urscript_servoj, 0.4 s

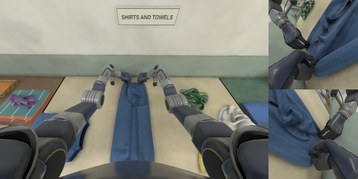R joints 0 55 -12 24 50 -64 -103, 659 -72 818, 28 0 -96, 2 100 0, 0, tips 15 51 120, 26 54 125, 5 50 122, -13 50 122, -28 52 109. L joints -1 59 -6 16 47 -64 -109, 666 76 818, 28 -1 -96, 2 100 0, 0, tips 15 -54 118, 28 -52 124, 3 -53 123, -13 -52 121, -28 -54 109. Torso joints 631. Base. Head 0 54. Camera 106 0 1482, 58 0 -81, 0 -100 0
servoj([0.0000, 0.9561, -0.2037, 0.4214, 0.8658, -1.1198, -1.7959]) # right
rq_move(255) # right
set_thumb([0.015, 0.051, 0.120]) # right
set_index([0.026, 0.054, 0.125]) # right
set_middle([0.005, 0.050, 0.122]) # right
set_ring([-0.013, 0.050, 0.122]) # right
set_little([-0.028, 0.052, 0.109]) # right
servoj([-0.0196, 1.0349, -0.1056, 0.2719, 0.8189, -1.1193, -1.8984]) # left
rq_move(255) # left
set_thumb([0.015, -0.054, 0.118]) # left
set_index([0.028, -0.052, 0.124]) # left
set_middle([0.003, -0.053, 0.123]) # left
set_ring([-0.013, -0.052, 0.121]) # left
set_little([-0.028, -0.054, 0.109]) # left
set_torso([0.631])
set_base([0.000, 0.000, 0.0000])
set_head([-0.0002, 0.9501])

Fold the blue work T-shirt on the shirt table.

servoj([-0.0014, 0.9569, -0.2048, 0.4046, 0.8629, -1.1136, -1.8036]) # right
set_thumb([0.019, 0.073, 0.107]) # right
set_index([0.019, 0.036, 0.116]) # right
set_middle([0.005, 0.046, 0.120]) # right
set_ring([-0.013, 0.049, 0.122]) # right
set_little([-0.027, 0.051, 0.109]) # right
servoj([-0.0188, 1.0340, -0.1064, 0.2593, 0.8165, -1.1145, -1.9056]) # left
set_thumb([0.020, -0.073, 0.107]) # left
set_index([0.020, -0.037, 0.117]) # left
set_middle([0.005, -0.046, 0.121]) # left
set_ring([-0.013, -0.051, 0.121]) # left
set_little([-0.028, -0.053, 0.109]) # left
set_base([0.000, 0.000, -0.0002])
set_head([0.0017, 0.9501])
